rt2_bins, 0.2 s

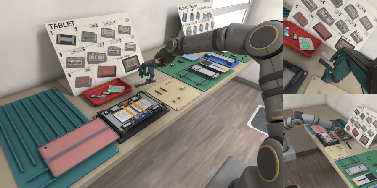R 613 -162 890, 4 23 -97, 99 -14 1, 14, tips 14 20 90, 14 58 91, 5 37 62. Base. Camera 123 352 1303, 58 -59 -57, -69 -72 4

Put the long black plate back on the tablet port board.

0 136 117 116 137 125 123 210 128 128 128 128 128 128 128 128 128 128 128 128
